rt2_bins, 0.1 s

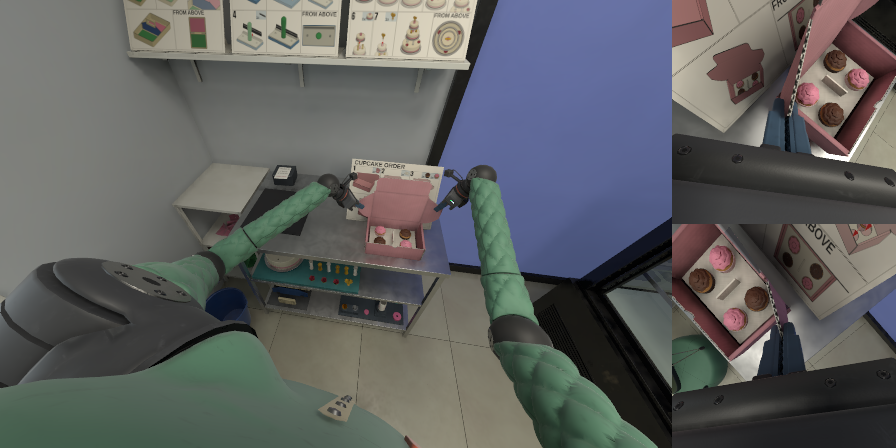R 958 27 198, 7 42 -90, 99 -17 0, 2. L 845 326 168, 54 -45 -71, -64 -76 0, 2. Base. Head 30 46. Camera 137 45 840, 60 34 -72, 50 -87 0

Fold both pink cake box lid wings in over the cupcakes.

0 125 129 129 128 128 115 254 126 125 128 128 128 142 254 128 128 128 128 128
